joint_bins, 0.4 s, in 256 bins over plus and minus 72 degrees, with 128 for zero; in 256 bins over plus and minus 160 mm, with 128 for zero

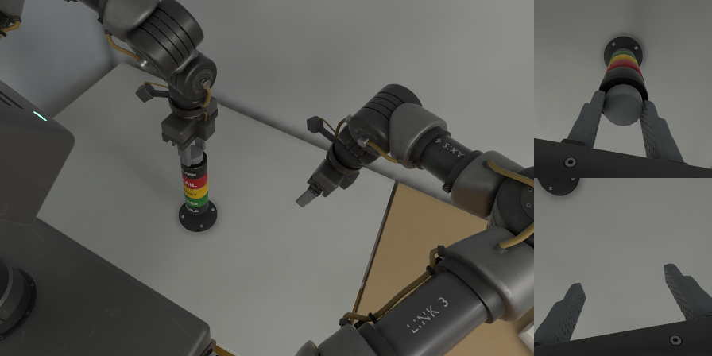R joints 115 31 -116 105 -57 20 -98, 533 -167 222, 3 26 -97, 100 -9 0, 84. L joints 122 12 -108 114 -66 24 102, 443 77 263, 0 0 -100, 100 -1 0, 38. Torso joints 735. Base. Camera 63 -226 863, 55 19 -81, 47 -87 11

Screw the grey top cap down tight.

128 128 128 128 128 128 128 195 132 127 122 128 134 130 49 66 128 128 128 128
